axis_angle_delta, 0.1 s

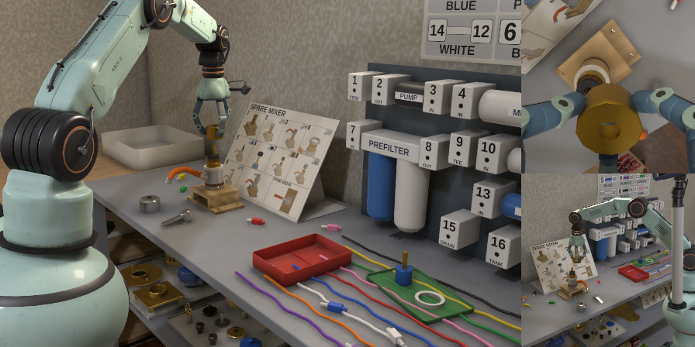R 536 291 231, 1 1 -100, -97 -26 -1, 44, tips 0 -30 145, 27 15 146, -26 15 146. Base. Camera -345 -907 547, 63 72 -29, 75 -66 -1

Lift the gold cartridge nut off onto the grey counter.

position: -1.9 -4.9 -1.3; rotation: -0.01 0.05 -1.00 10.0; gripper: 3.0; thumb: 0.0 2.7 -1.2; index: -3.7 -2.1 -2.4; middle: 3.6 -1.9 -2.3
